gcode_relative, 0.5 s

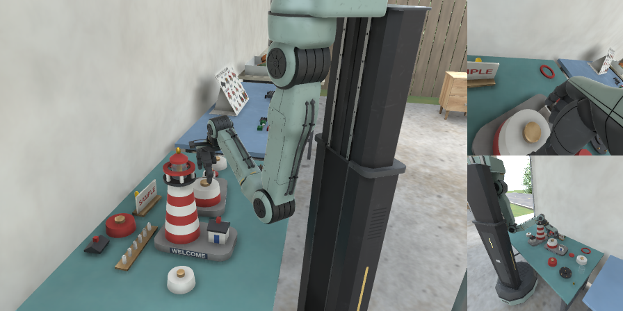R 187 -478 148, 0 0 -100, 4 -100 0, 81, tips 22 -1 148, 26 118 150, 6 79 141, -13 48 80. Base. Camera 475 758 810, -28 -86 -42, -95 30 1

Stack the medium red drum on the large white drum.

G91 G1 X0.0 Y0.0 Z0.0 A0.0 B0.0 C0.0 S115.2
M100 (thumb) -1.4 -1.5 -1.0
M100 (index) 2.5 1.6 -0.5
M100 (middle) 0.3 9.8 -0.3
